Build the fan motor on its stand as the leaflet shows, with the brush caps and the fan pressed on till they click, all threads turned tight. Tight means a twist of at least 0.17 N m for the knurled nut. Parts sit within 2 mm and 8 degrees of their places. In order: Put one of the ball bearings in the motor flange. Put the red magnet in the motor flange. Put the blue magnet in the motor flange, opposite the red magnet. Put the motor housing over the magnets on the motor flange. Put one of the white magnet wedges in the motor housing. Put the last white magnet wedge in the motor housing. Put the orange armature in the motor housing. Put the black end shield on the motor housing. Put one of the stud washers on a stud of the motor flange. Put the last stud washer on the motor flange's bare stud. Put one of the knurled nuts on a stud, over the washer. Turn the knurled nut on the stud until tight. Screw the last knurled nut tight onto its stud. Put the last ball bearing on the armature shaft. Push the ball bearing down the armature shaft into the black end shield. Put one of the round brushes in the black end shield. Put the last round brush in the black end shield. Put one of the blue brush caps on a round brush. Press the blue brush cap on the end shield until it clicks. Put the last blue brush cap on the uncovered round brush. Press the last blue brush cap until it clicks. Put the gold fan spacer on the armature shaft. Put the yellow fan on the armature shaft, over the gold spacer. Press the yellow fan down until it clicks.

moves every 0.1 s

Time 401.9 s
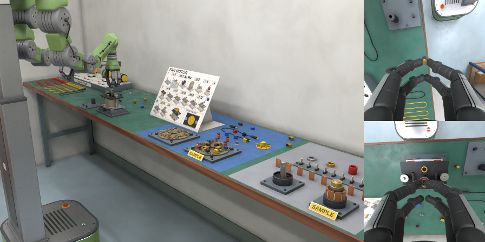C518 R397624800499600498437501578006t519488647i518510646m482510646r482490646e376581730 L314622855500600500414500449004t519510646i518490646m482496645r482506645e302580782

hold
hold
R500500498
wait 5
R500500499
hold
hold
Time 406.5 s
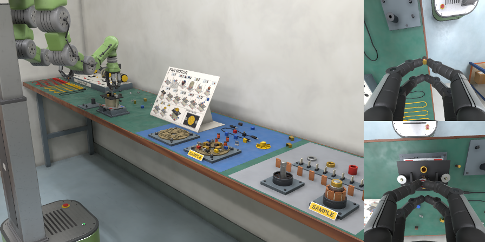C518 R397628800499600500437499578000t519488645i518505640m482507644r482494645e376583729 L314621855501600500414500449004t519510646i518490646m482496645r482506645e302580782

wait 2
R501515495
R501512495
R500508496
R500504496
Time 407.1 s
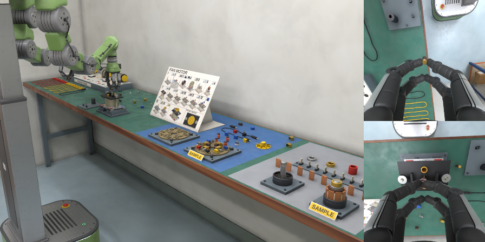C518 R398628800499600500437500578000t519488645i518505641m482507644r482494645e376583729 L314622855500600500414500449004t519510646i518490646m482496645r482506645e302580782

R500500497
R500497497
R499495498t500503499
R499493499r500502499
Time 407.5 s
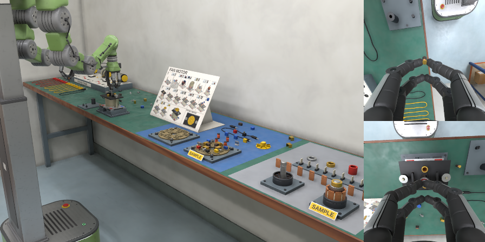C518 R398626800499600499437500578000t519491645i518505643m482507644r482494645e375583728 L315622855500600499414500449004t519510646i518490646m482496645r482506645e302580782

R499494499t500499500i500503501m500501500r500499500
R500494499t500494501i500508502m500506501r500493501
R500495499t500492502i500512503m500510502r500489502
R500496499t500493502m500509502
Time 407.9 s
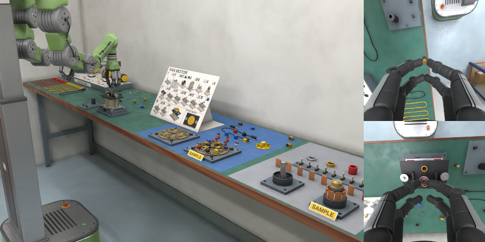C518 R398624800500600499437500578014t519485646i518514646m482514646r482486646e375581729 L314621855500600500414500449004t519510646i518490646m482496645r482506645e302580782

Rr500494501
Rt500498500
hold
Rm500501500
hold
R501501497
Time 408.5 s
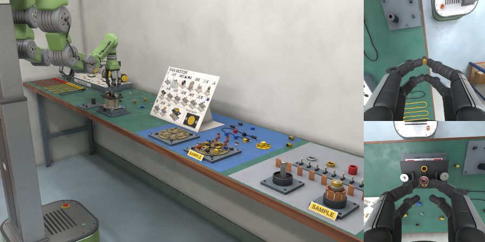C518 R398624800500600499437500578020t519482647i518517646m482518647r482482647e375581729 L314622855500600500414500449004t519510646i518490646m482496645r482506645e302580782

R501503496
R501504496
R501504497
R501503498
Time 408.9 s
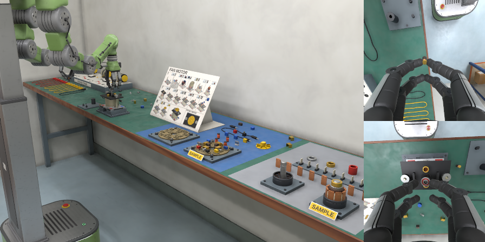C518 R398626799499600499437500578020t519482647i518517646m482518647r482482647e376582728 L314622855500600500414500449004t519510646i518490646m482496645r482506645e302580782

R500502498
R500501499
R500501499
R500501499
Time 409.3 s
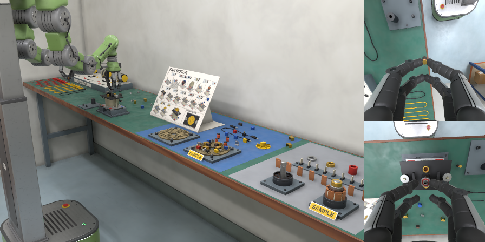C518 R398626799500600499437500578020t519482647i518517646m482518647r482482647e376583728 L314622855500600500414500449004t519510646i518490646m482496645r482506645e302580782

hold
R500501498
R500502498
hold
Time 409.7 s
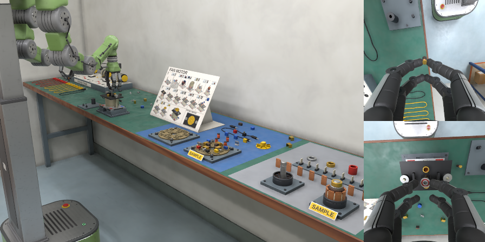C518 R398627799499600499437500578020t519482647i518518646m482518647r482482647e376583728 L314622855500600500414500449004t519510646i518490646m482496645r482506645e302580782

Ri500501501
hold
hold
R500497498
R500495498
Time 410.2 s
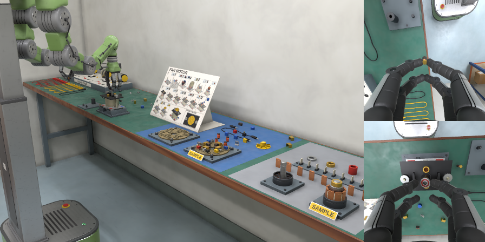C518 R398627799500600499437500578022t519482647i518519647m482518647r482482647e376583728 L314622855500600500414500449004t519510646i518490646m482496645r482506645e302580782

R500494498i500499499
R501495497
R502497497
R503499496
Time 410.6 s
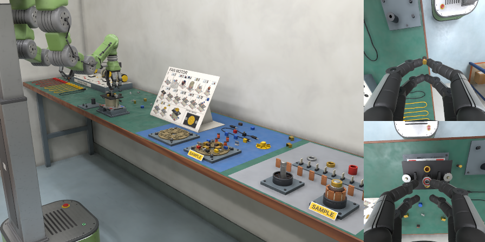C518 R399625798500600499437500578020t519482647i518518646m482518647r482482647e376582728 L314622855500600500414500449004t519510646i518490646m482496645r482506645e302580782

R502501497
R501502498
R500502499
hold
R499502498
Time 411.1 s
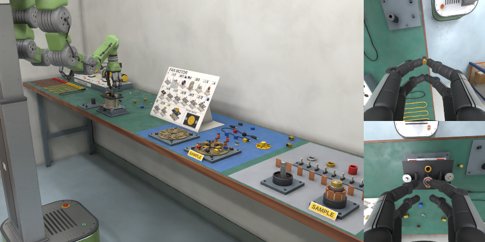C518 R399626798499600499437500578020t519482647i518517646m482518647r482482647e376583727 L314622855500600500414500449004t519510646i518490646m482496645r482506645e302580782

R500502498i500501501
R500503498
hold
R500503498i500502502
hold
Ri500503502
hold
Ri500504502
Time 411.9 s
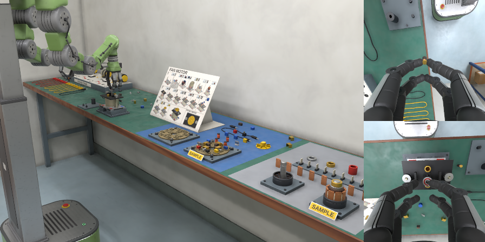C518 R399626798499600500437500578019t519482647i518516646m482518647r482482647e376583727 L314622855500600500414500449004t519510646i518490646m482496645r482506645e302580782

R500505498
R500506498i500504503
R499506497i500504503
R499506497i500504503
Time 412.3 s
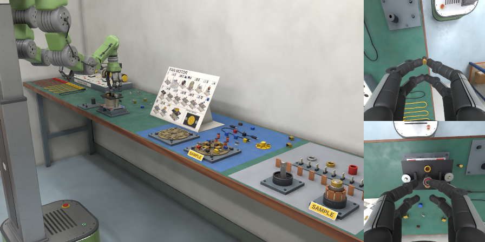C518 R399626798499600500437499578019t519482647i518517646m482518647r482482647e376583727 L314622855500600500414500449004t519510646i518490646m482496645r482506645e302580782

R499508497
R500509497i500505503
hold
hold
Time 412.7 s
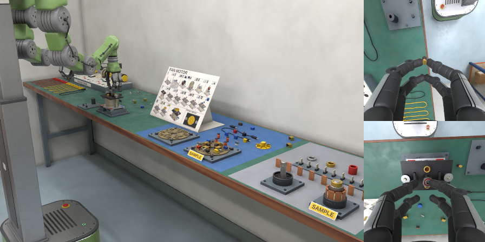C518 R399627799499600500437499578019t519482647i518517646m482518647r482482647e376583727 L314622855500600500414500449004t519510646i518490646m482496645r482506645e302580782

R500504497i500506503
R500501498
R499497498
R499494499t500503500i500499501m500497500r500503500
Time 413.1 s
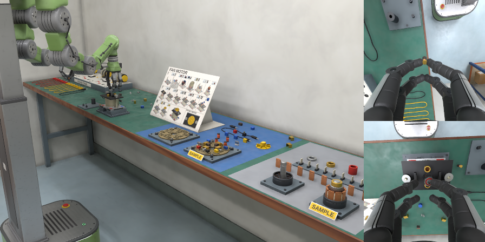C518 R399626798499600499437500578023t519482647i518521649m482518647r482482647e376583728 L315622855500600500414500449004t519510646i518490646m482496645r482506645e302580782

R498493500t500503499i500493498m500496499r500504499
R497494501t500506498i500486495m500491497r500509497
R496498502t500502500i500494498m500498500r500501500
R497499503t500503501i500496500m500497501r500502501
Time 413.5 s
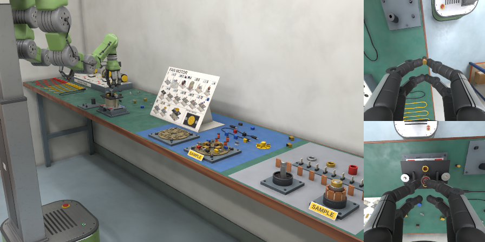C518 R398624800500600499437500578008t519487646i518511645m482512646r482488645e376582728 L314622855500600500414500449004t519510646i518490646m482496645r482506645e302580782

R498500501t500502501i500498501r500501501
Rt500504501i500497501m500496501r500503501
Rt500505500i500496500m500495500r500504500
Rt500505500i500495500m500495500r500504500
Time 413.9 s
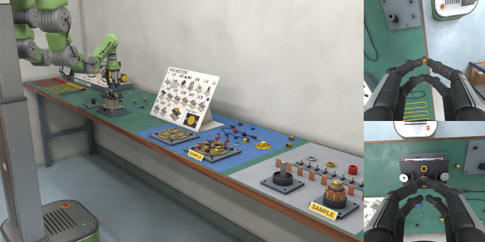C518 R398625800500600499437500578002t519491647i518508647m482509647r482490647e375582729 L314622855500600500414500449004t519510646i518490646m482496645r482506645e302580782

Rt500505500m500495500r500505500
Rt500504500r500505500
R500500499t500504498i500495498m500495498r500504498
Rt500505497i500492497m500493497r500506497
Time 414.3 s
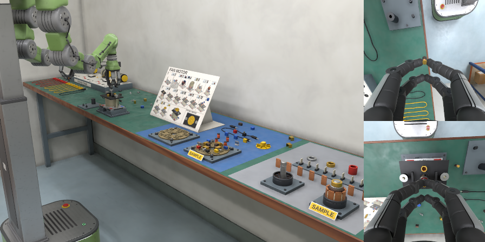C518 R398625800500600499437500578000t519494647i518507647m482506647r482493647e375582729 L314622855500600500414500449004t519510646i518490646m482496645r482506645e302580782

Rt500505498
Rm500493497
R500501499
R500503499
R500504499i500493497m500494498
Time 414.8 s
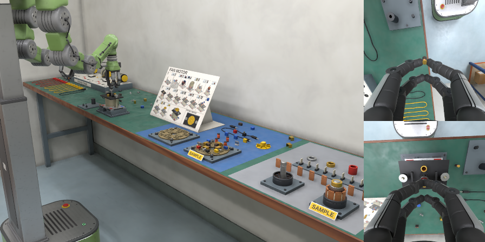C518 R398626800500600499437500578000t519494647i518506647m482505647r482493646e375582729 L314622855500600500414500449004t519510646i518490646m482496645r482506645e302580782

R500504498t500504498r500505498
R499505497i500494497
R499507497
R500509497t500503498m500495497
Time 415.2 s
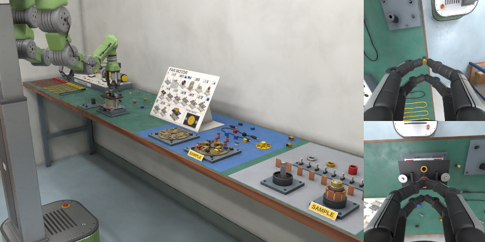C518 R398626800500600500437500578000t519495646i518507647m482505647r482493646e375582729 L314621855500600500414500449004t519510646i518490646m482496645r482506645e302580782

R500511497t500502499
R500513497t500506497i500488495m500490494r500510495
R500515496t500511495i500484492m500484492r500515492
R500516495r500515493
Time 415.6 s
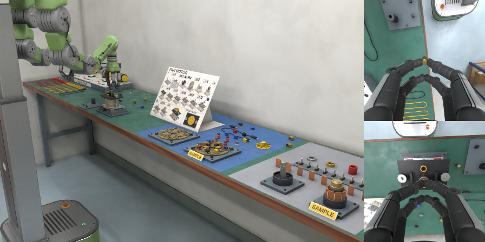C518 R398627800499600500437500578000t519495645i518505645m482505646r482494646e376583729 L314621855500600500414500449004t519510646i518490646m482496645r482506645e302580782

R500518494i500485494
R500520494
R500522494t500511496i500484494r500515493
R501524494
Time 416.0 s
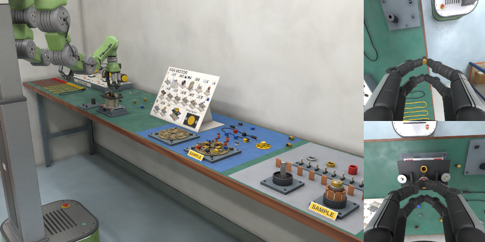C518 R398627800499600500437499578000t519495645i518505644m482505646r482494646e376583729 L314621854500600500414500449004t519510646i518490646m482496645r482506645e302580782

R501526494
hold
R500525493
hold
Ri500484495
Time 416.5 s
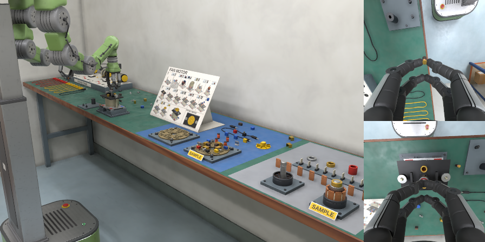C518 R398628800499600501437499578000t519495645i518505644m482505646r482494646e376583729 L314621854501600500414500449004t519510646i518490646m482496645r482506645e302580782

hold
R500521494
R500517494
R500512496
R499507496500500499500
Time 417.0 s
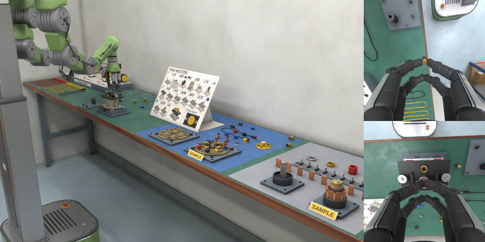C518 R398627800499600500437499578000t519495646i518505645m482505646r482494646e376583729 L314621855500600500414500449004t519510646i518490646m482496645r482506645e302580782

R499503496t500507497i500489496m500489495r500511495
R499500497t500501499i500498499m500498498r500503498
R499497498t500494500i500507501m500507500r500495500
R499495498t500497500i500505501m500504500r500497501
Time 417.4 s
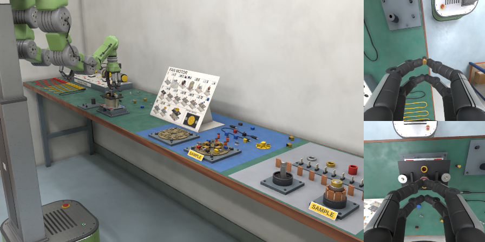C518 R398627800499600499437500578000t519492646i518506646m482507646r482493646e376583729 L315622855500600499414500449004t519510646i518490646m482496645r482506645e302580782

R499495499t500494500i500508501m500508501r500493501
R499497499
hold
R500499498
